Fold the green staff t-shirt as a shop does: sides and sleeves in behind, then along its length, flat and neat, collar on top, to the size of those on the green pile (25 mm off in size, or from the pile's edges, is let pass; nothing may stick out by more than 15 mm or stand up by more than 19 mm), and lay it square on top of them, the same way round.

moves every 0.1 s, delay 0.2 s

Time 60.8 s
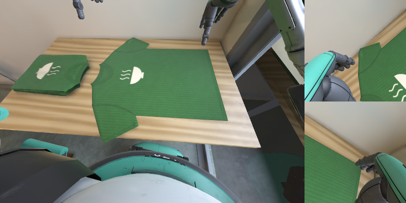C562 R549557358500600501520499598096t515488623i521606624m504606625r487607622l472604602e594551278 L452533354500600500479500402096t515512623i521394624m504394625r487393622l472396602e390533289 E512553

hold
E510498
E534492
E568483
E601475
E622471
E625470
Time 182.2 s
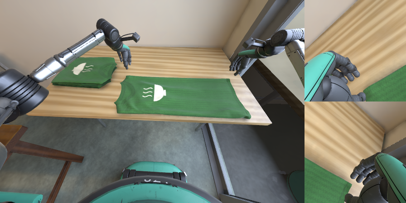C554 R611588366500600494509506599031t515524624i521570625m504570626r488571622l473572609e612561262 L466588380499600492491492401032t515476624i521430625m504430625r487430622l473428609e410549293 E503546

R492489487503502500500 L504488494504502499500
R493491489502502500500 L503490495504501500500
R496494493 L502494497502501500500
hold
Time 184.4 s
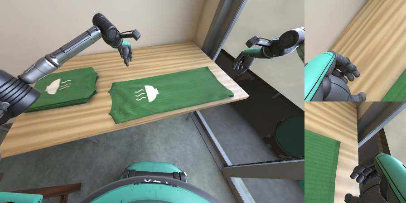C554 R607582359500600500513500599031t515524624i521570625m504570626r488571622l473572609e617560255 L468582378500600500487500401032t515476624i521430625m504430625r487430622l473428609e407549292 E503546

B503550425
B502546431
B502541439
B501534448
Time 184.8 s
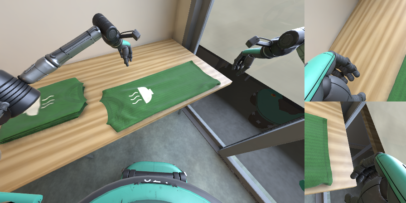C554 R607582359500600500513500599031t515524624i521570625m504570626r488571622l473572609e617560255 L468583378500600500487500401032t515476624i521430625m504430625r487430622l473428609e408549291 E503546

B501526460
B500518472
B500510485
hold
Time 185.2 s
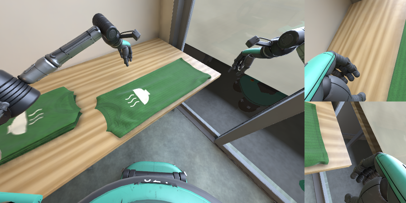C554 R607582359500600500513500599031t515524624i521570625m504570626r488571622l473572609e617560255 L468583378500600500487500401032t515476624i521430625m504430625r487430622l473428609e408549292 E503546

hold
hold
hold
hold
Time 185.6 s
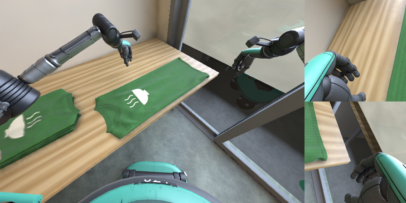C554 R607582359500600500513500599031t515524624i521570625m504570626r488571622l473572609e616560255 L468582378500600500487500401032t515476624i521430625m504430625r487430622l473428609e407549292 E503546

R491499498500501500500t500496501i500504500m500504500r500503500l500504500 L501500500500502500500t500504500i500497500m500496500r500496500l500496500
R484500495500503500500t500493501i500507500m500507500r500507500l500507500 L504500500500503500500t500507500i500493500m500493500r500492500l500493500
R478500494500504500500t500493500i500507500 L506500501500504500500
R475500493500505500500 L506500501500505500500
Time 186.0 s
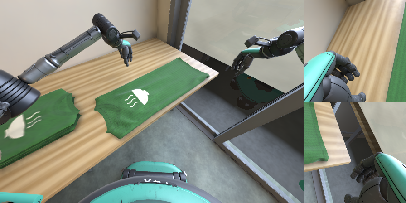C554 R604582359500600500515500599037t515521625i521573625m504573626r488574622l473576609e616560255 L469583378500600500484500401038t515479624i521427625m504427625r487426622l473424609e408549292 E503546

R472500493500505500500 L506501501500506500500
R470501492500505500500 L507501501500506500500
R468501492500506500500 L508502501500507500500
R467502492500506500500 L508502502501507500500
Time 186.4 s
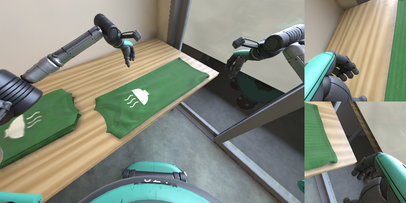C554 R593582356500600500522500598045t515516624i521577625m504577626r488578622l473579609e615562256 L471583379500600499477499403045t515483624i521423625m504423625r487422622l473421609e409549292 E503546

R466502491500506500500 L507503502501507500500
R465502491500507500500 L508503501500507499500
R465502491500507500500 L509503501500508499500
R465503491500507500500 L509504502500508500500
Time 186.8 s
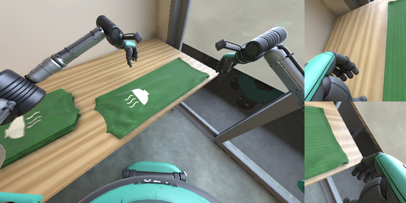C554 R579583352500600500531500595046t515516624i521577625m504577626r488578622l473579609e611566259 L474584379500600500467500406045t515483624i521423625m504423625r487422622l473421609e410550293 E503546

R466504491500507500500 L508505502500508500500
R466504491500507500500 L508505501500508500500
R467505491500508500500 L508505501500509500500
R467505491499508500500 L509505501500509500500
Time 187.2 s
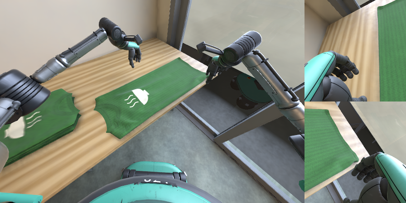C554 R565585348500600501541499591046t515516624i521577625m504577626r488578622l473579609e605570264 L478586380500600500456500410045t515483624i521423625m504423625r487422622l473421609e413551294 E503546

R469505491499508500500e482506514 L508506501500508500500
R470505492500507500500 L508506501500508500500
R472505492500507500500 L508506501500508500500
R473506492500507500500 L508506501500508499500
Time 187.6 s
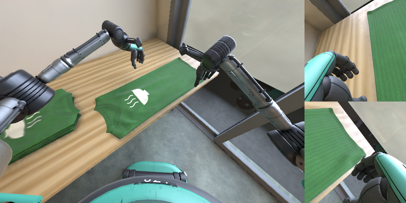C554 R553587345500600500551500586046t515516624i521577625m504577626r488578622l473579609e597573269 L481589381500600500446500416045t515483624i521423625m504423625r487422622l473421609e415551295 E503546

R476507493500507500500 L507507501500508499500
R477508493500507500500e483504509 L507507501501508500500
R478508494500507500500e491493513 L506507502501508500500
R479508494500507500500e500480517 L506508501500508500500
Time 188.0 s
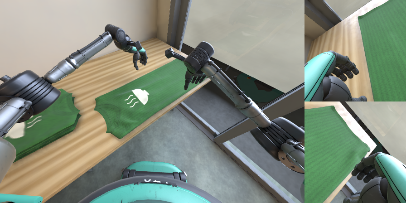C554 R542590342500600500559500581046t515516624i521577625m504577626r488578622l473579609e590576273 L485592381500600500436500423045t515483624i521423625m504423625r487422622l473421609e418553296 E503546

R482509494499507500500e503475518 L506509501500507500500
R483510495499506500500e501477516 L506509501500506500500
R485511495500506501500e498482514 L505509500500506500500
R485510496500506501500e496486512 L504509500500506500500
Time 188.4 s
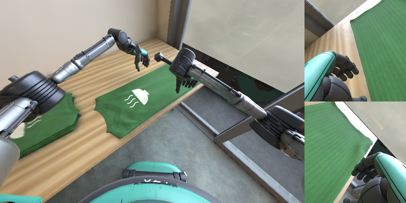C554 R534594340501600500567499574046t515516624i521577625m504577626r488578622l473579609e589568280 L487595382500600500429500430045t515483624i521423625m504423625r487422622l473421609e421554297 E503546

R487510496500505500500e494489510 L503509500500506500500
R489509496500505500500e493491509 L504508501500505500500
R490509496500504500500e493493507 L504508500500505500500
R492508497500504500500e493496506 L504508500500504500500
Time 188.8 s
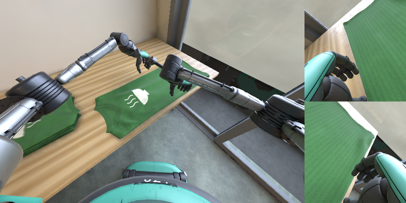C554 R529598338500600501572499569046t515516624i521577625m504577626r488578622l473579609e587563284 L489599382500600500423500436045t515483624i521423625m504423625r487422622l473421609e424555297 E503546

R493506498500503500500e494497505 L502506501500504500500
R495506498500503500500e495498503 L502505500500503500500
R497503499e497499502 L501502500
Re499499501
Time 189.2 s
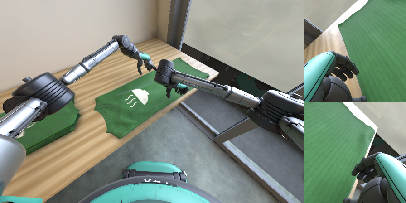C554 R526601337500600501576499565046t515516624i521577625m504577626r488578622l473579609e585561286 L490602382500600500420500440045t515483624i521423625m504423625r487422622l473421609e426556298 E503546

hold
R500499500 L500499500
L500500500
R500501500 L500502500
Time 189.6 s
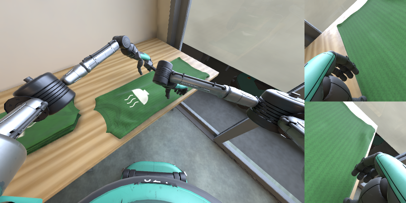C554 R526602337500600501576499565046t515516624i521577625m504577626r488578622l473579609e584561286 L490602382500600500420500440045t515483624i521423625m504423625r487422622l473421609e426556298 E503546

R500503500e501496501 L501503500
R500505500e501493502 L501505499
R500506500500501500500e501494502 L501506499
R500507500e500498501 L500508499
R500507501 L501508500
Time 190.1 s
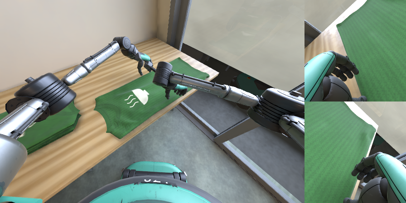C554 R526604337500600501576499565046t515516624i521577625m504577626r488578622l473579609e585559287 L490604382500600500420500441045t515483624i521423625m504423625r487422622l473421609e426556297 E503546

R500507501 L501508500
R500508500 L501508499500499500500
R500508500 L501508499
R501508500500501500500 L501507499
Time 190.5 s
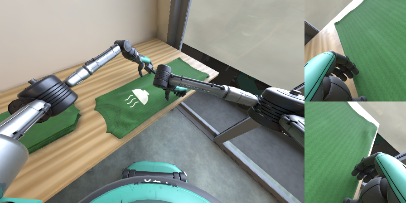C554 R526607337500600500577499564046t515516624i521577625m504577626r488578622l473579609e584560287 L490607382500600500420500440045t515483624i521423625m504423625r487422622l473421609e427558297 E503546

R501507500 L501507499
R500507500 L501507500
R500506501 L501506500
R500505501 L501505500
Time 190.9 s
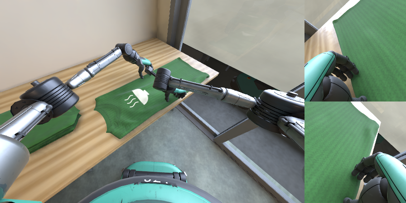C554 R526610338500600500577500564046t515516624i521577625m504577626r488578622l473579609e584561287 L491610382500600500420500440045t515483624i521423625m504423625r487422622l473421609e428559297 E503546

hold
Rm500501500 Lm500499501
Lt501500500
hold
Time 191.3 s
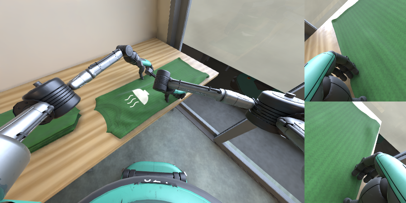C554 R526611338500600501577499563046t515516625i521577625m504577625r488578622l473579609e584562287 L491611382500600500420501440045t515484624i521423625m504423625r487422622l473421609e428559297 E503546

Rt501501501 Lm500498501
hold
Li501499501
hold
Rm499501500 Lt501500501
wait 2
Rt501501500 Lt501500500m500498500
Rt501505500i500497500m500497500r500496500l500496500 Lt501495500i500505500m500503500r500504500l500503500
Rt500506500i500495500m501495500r500495500l500494500 Lt500494500i500507500m500505500r500505500l500505500
Rr500494500l500494500 Li500507499r500506500
Rt500506499i500495500m500495500r500494500l500494500 Lt500494499i500508499m500505500r500506500l500505500
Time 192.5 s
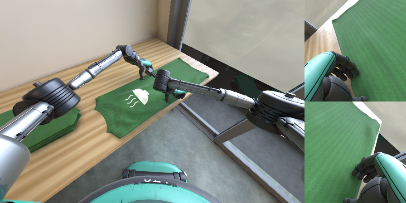C554 R526611338500600500577500564044t515517625i521577625m503576625r488576622l472577609e584562287 L491611382501600500420501440043t515482625i521425626m504424625r487424622l473422609e428559297 E503546

Rt500506499i500495500m500495500r500494500l500495500 Lt500493499i500507499m500505500r500506500l500505500
Ri500495500m500495500r500494500l500495500 Lm500505500r500506500l500505500
Rt501505500i500495500m500495500r500494500l500495500 Li500505500m500505500r500506500l500505500
Ri500494500m500495500r500494500l500495500 Lt500496500i500504500m500505500r500506500l500505500
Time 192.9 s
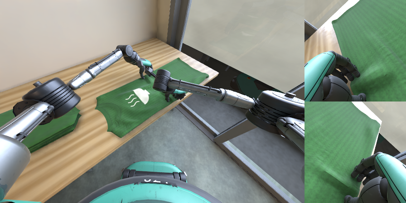C554 R526611338500600501577499564033t514522624i521571626m504570625r488568622l472570609e584562287 L491611382501600500420501440029t515476624i521432625m504431625r487431622l472429609e428559297 E503546

Rt500504500i500494500m500495500r500494500l500495500 Lt500496500i500505500m500505500r500506500l500505500
Rt500505500i500494500m500495500r500494500l500495500 Lt500496500i500505500m500505500r500506500l500505500
Rt500506500i500493500m500495500r500494500l500495500 Lt500495500i500505500m500505500r500506500l500505500
Rt500506500i500493500m500494500r500494499l500495500 Lt500495500i500506500m500505500r500506500l500505500
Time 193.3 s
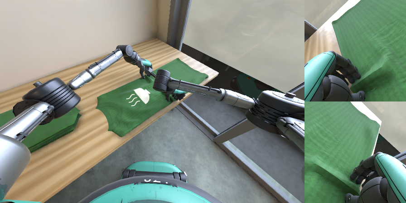C554 R526611338500600501577499563025t515525625i521566626m504565625r488561622l472564609e584562287 L491611382501600500420501440021t515473624i521436626m504437625r487439622l472435609e428559297 E503546

Rt500506500i500493500m500494500r500494499l500495500 Lt500494500i500506500m500505500r500506500l500505500
Rt500507499i500492499m500494499r500494500l500495500 Lt500494500i500507500m500505500r500506499l500505500
Rt500508499i500491499m500494499l500495500 Lt500493499i500507499m500506499r500506499l500505500
Ri500491499m500494500r500495500l501495500 Lt500492499i499508499m500506499r500506500l500505500
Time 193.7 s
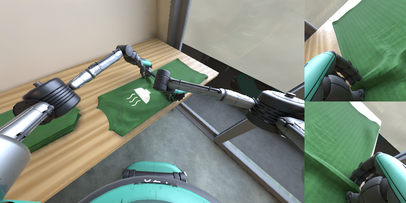C554 R526611338500600501577499563014t515529625i521560627m504558626r488553621l472557609e584562287 L492611382501600500420501440013t515469625i522441626m504442626r487446622l472441609e428559297 E503546

Rt501507500i500492499m500495500r500496500l501495500 Lt500496499i499508498m500506499l500505500
Rt501502500i500498499m500494500l501495500 Li499503499m500506500l500506500
Ri500499499m500493499l500497500 Lm500506499
Rt501515496i499490497m501495498 Lt501493499i500503499m500502499
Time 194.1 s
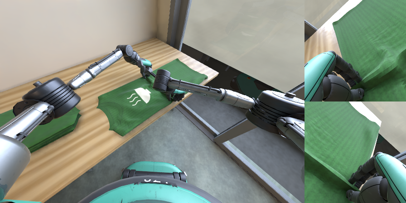C554 R526611338500600501577499563007t515532626i521554627m504554626r488548622l473551609e584562287 L492611382501600500420501440007t514469625i521447626m504447626r487453622l472447609e428559297 E503546

Rt503531488i498483493m501492495 Lt503477493i499512496m501505497
Rt506544477i498477488m501489492 Lt505462483i498520491m501509494
Rt506547474i496475487m501487492 Lt507454475i498525488m501513493
Rt506546475i494477488 L499504500
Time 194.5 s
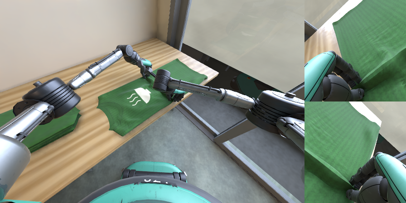C554 R526611338500600501577499564002t515534625i524549625m504552626r488547622l472549609e584562287 L492611382500600500420501440004t514467625i521448626m504448626r487453622l472451609e428559297 E503546

Ri496475487 Lm503513493
Lt507455475i497525487m504514493
hold
Ri496474486 Lt507455475
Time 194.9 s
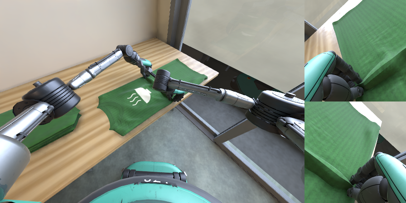C554 R526611338500600501577499564001t514536625i522551626m501551626r488547622l472549609e584562287 L492611382501600500420501440002t514465625i521448626m502449626r487453622l472451609e428559297 E503546

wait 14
R501501500 L499502500
R501499500 L499500500
R501496500 L499498500
R501494500 L499495500
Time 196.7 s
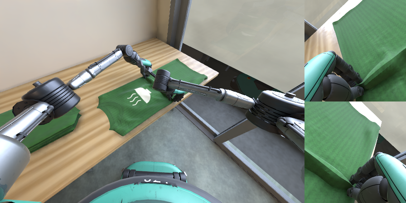C554 R526610338500600500577500564000t515536625i522551626m501551626r488547622l472549609e584562287 L491610382500600500420500440002t515465625i522448626m503448626r487453622l472451609e428559297 E503546

R500492499 L499493500
R500492499 L499491500
R500491499500499500500 L500490499
R500490500 L500489499
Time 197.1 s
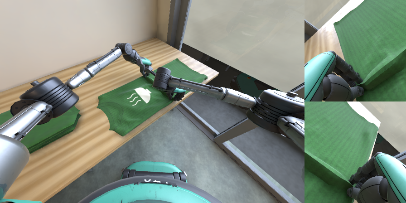C554 R526608337500600500577499564000t515536625i522551626m501551626r488547622l472549609e584561287 L491608382500600500420500440002t515465625i522448626m504448626r487453622l472451609e427558297 E503546

R499489499e502491503 L499489500500501500500
R499488499e502488505 L498488500
R499487499e502487505 L498487499e495492502
R499487499e501488504 L499487498
